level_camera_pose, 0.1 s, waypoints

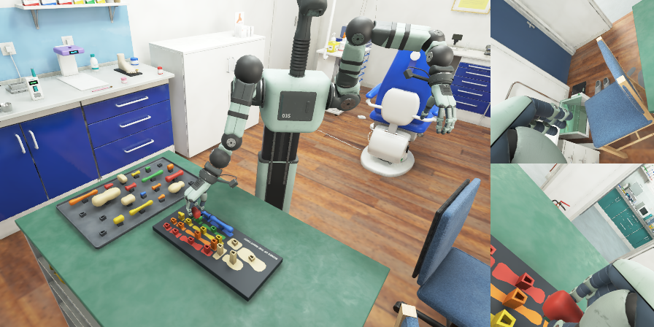R -132 691 765, -5 100 -5, -76 -7 -64, 8, tips 13 25 104, 12 55 105, 6 37 53, -8 36 47. L 596 368 852, 0 100 0, -5 0 100, 81, tips 13 10 103, 18 -89 104, 3 -89 105, -11 -90 102. Base. Camera 796, 3 54 84, 100 -5 0
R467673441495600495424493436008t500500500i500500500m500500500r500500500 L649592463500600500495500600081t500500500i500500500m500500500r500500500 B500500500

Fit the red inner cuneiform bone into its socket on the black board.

R475673426495600492439491421000t500514496i502485495r500499501
